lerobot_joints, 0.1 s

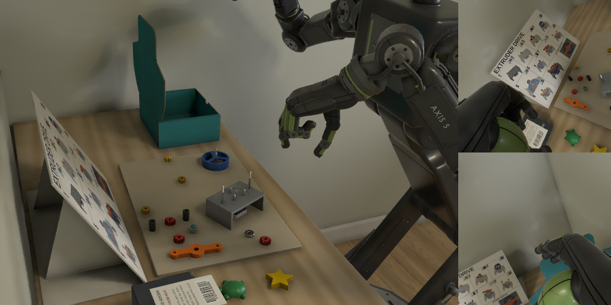R joints 4 61 45 131 -103 76 -99, 406 -346 1237, 54 69 -47, 81 -58 9, 96, tips 15 -12 123, 21 106 124, 4 106 125, -13 107 122, -28 104 102. L joints 45 56 -7 115 81 -96 3, 441 291 1122, 6 -7 -100, -82 56 -9, 25, tips 15 -19 124, 15 -74 125, 6 -44 75, -10 -40 66, -22 -39 60. Torso joints 445. Base. Camera 826 994 1529, -30 -83 -48, -95 32 5
{"right_j1.pos": 4.0, "right_j2.pos": 61.4, "right_j3.pos": 45.4, "right_j4.pos": 131.4, "right_j5.pos": -102.7, "right_j6.pos": 76.3, "right_j7.pos": -99.2, "right_grip.pos": 100, "right_thumb_x.pos": 14.9, "right_thumb_y.pos": -12.0, "right_thumb_z.pos": 123.1, "right_index_x.pos": 21.1, "right_index_y.pos": 105.6, "right_index_z.pos": 124.2, "right_middle_x.pos": 3.9, "right_middle_y.pos": 106.3, "right_middle_z.pos": 125.3, "right_ring_x.pos": -12.5, "right_ring_y.pos": 106.7, "right_ring_z.pos": 121.6, "right_little_x.pos": -28.2, "right_little_y.pos": 104.4, "right_little_z.pos": 102.2, "left_j1.pos": 45.4, "left_j2.pos": 56.2, "left_j3.pos": -7.0, "left_j4.pos": 115.0, "left_j5.pos": 81.0, "left_j6.pos": -95.6, "left_j7.pos": 3.3, "left_grip.pos": 26, "left_thumb_x.pos": 14.8, "left_thumb_y.pos": -19.0, "left_thumb_z.pos": 124.5, "left_index_x.pos": 15.3, "left_index_y.pos": -74.4, "left_index_z.pos": 125.3, "left_middle_x.pos": 6.2, "left_middle_y.pos": -43.6, "left_middle_z.pos": 74.6, "left_ring_x.pos": -10.0, "left_ring_y.pos": -40.1, "left_ring_z.pos": 66.4, "left_little_x.pos": -21.5, "left_little_y.pos": -39.3, "left_little_z.pos": 60.1, "t1.pos": 444.7, "forward.pos": 0.0, "left.pos": 0.0, "turn_left.pos": 0.0}

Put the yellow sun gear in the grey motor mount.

{"right_j1.pos": 4.0, "right_j2.pos": 61.4, "right_j3.pos": 45.4, "right_j4.pos": 131.4, "right_j5.pos": -102.7, "right_j6.pos": 76.3, "right_j7.pos": -99.2, "right_grip.pos": 100, "right_thumb_x.pos": 14.9, "right_thumb_y.pos": -12.0, "right_thumb_z.pos": 123.1, "right_index_x.pos": 21.1, "right_index_y.pos": 105.6, "right_index_z.pos": 124.3, "right_middle_x.pos": 3.9, "right_middle_y.pos": 106.3, "right_middle_z.pos": 125.3, "right_ring_x.pos": -12.6, "right_ring_y.pos": 106.7, "right_ring_z.pos": 121.6, "right_little_x.pos": -28.2, "right_little_y.pos": 104.3, "right_little_z.pos": 102.2, "left_j1.pos": 40.8, "left_j2.pos": 57.6, "left_j3.pos": -7.2, "left_j4.pos": 117.5, "left_j5.pos": 78.0, "left_j6.pos": -92.6, "left_j7.pos": -4.4, "left_grip.pos": 26, "left_thumb_x.pos": 15.2, "left_thumb_y.pos": -18.8, "left_thumb_z.pos": 124.1, "left_index_x.pos": 15.6, "left_index_y.pos": -73.9, "left_index_z.pos": 124.9, "left_middle_x.pos": 6.1, "left_middle_y.pos": -43.6, "left_middle_z.pos": 74.7, "left_ring_x.pos": -10.0, "left_ring_y.pos": -40.1, "left_ring_z.pos": 66.6, "left_little_x.pos": -21.3, "left_little_y.pos": -39.4, "left_little_z.pos": 60.1, "t1.pos": 444.7, "forward.pos": 0.0, "left.pos": 0.0, "turn_left.pos": 0.0}
